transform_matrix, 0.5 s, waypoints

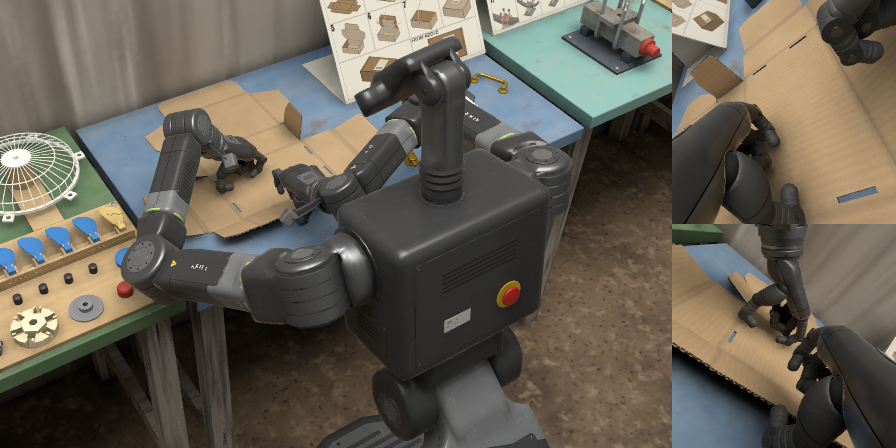R 434 40 37, 37 0 -93, 93 1 37, 24, tips 16 20 105, 16 75 108, 6 43 74, -10 40 66, -21 39 60. L 571 69 -1, 2 -1 -100, -18 98 -2, 27, tips 15 -18 107, 16 -76 108, 6 -44 74, -10 -40 66, -21 -39 60. Base. Camera -655 684 1211, 59 -41 -69, -55 -84 3
right matrix: -0.013 0.928 0.373 0.434 1.000 0.013 0.003 0.040 -0.002 0.373 -0.928 0.037; gripper: 0.024; thumb: 0.016 0.020 0.105; index: 0.016 0.075 0.108; middle: 0.006 0.043 0.074; ring: -0.010 0.040 0.066; little: -0.021 0.039 0.060
left matrix: -0.984 -0.176 0.016 0.571 -0.176 0.984 -0.013 0.069 -0.014 -0.016 -1.000 -0.001; gripper: 0.027; thumb: 0.015 -0.018 0.107; index: 0.016 -0.076 0.108; middle: 0.006 -0.044 0.074; ring: -0.010 -0.040 0.066; little: -0.021 -0.039 0.060
base: 0.000 0.000 0.000

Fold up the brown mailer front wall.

right matrix: -0.009 0.869 0.496 0.466 1.000 0.008 0.003 0.040 -0.001 0.496 -0.869 0.062; gripper: 0.023; thumb: 0.018 0.021 0.105; index: 0.016 0.076 0.107; middle: 0.006 0.043 0.073
left matrix: -0.985 -0.174 0.000 0.567 -0.174 0.985 -0.004 0.070 0.001 -0.004 -1.000 -0.016; gripper: 0.032; thumb: 0.020 -0.014 0.108; index: 0.016 -0.079 0.110
